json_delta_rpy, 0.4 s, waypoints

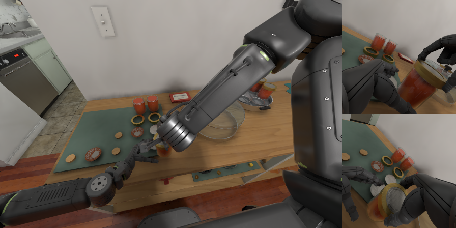R 375 -34 904, 1 0 -100, 99 10 1, 67, tips 12 0 105, 20 80 105, 5 80 105, -9 36 47, -18 35 42. L 370 13 843, 12 -95 -29, -99 -13 1, 81, tips 12 10 103, 18 -89 104, 3 -89 105, -11 -90 102, -24 -88 85. Base. Head -11 45. Camera 133 -15 1282, 69 -14 -71, -19 -98 0

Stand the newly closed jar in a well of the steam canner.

{"right": {"position": {"x": -0.5, "y": 0.0, "z": 1.6}, "rotation": {"roll": 0.0, "pitch": 0.0, "yaw": -0.1}, "grip": 0.65, "thumb": {"thumb_x": 2.0, "thumb_y": 36.9, "thumb_z": -4.9}, "index": {"index_x": -1.9, "index_y": -19.9, "index_z": 0.0}, "middle": {"middle_x": 0.2, "middle_y": -18.9, "middle_z": -2.1}, "ring": {"ring_x": 0.3, "ring_y": -0.2, "ring_z": 0.2}, "little": {"little_x": 0.4, "little_y": -0.5, "little_z": 0.7}}, "left": {"position": {"x": -0.4, "y": 0.1, "z": 0.2}, "rotation": {"roll": -0.1, "pitch": 0.0, "yaw": 0.0}, "thumb": {"thumb_x": -0.5, "thumb_y": -0.3, "thumb_z": 0.2}, "index": {"index_x": 0.0, "index_y": -0.7, "index_z": -0.2}, "middle": {"middle_x": 0.1, "middle_y": 0.2, "middle_z": 0.8}, "ring": {"ring_x": 0.3, "ring_y": 0.7, "ring_z": 0.4}, "little": {"little_x": 0.4, "little_y": 0.0, "little_z": 0.1}}, "base": {"forward": 2.9, "left": -17.9, "turn_left": 0.0}}
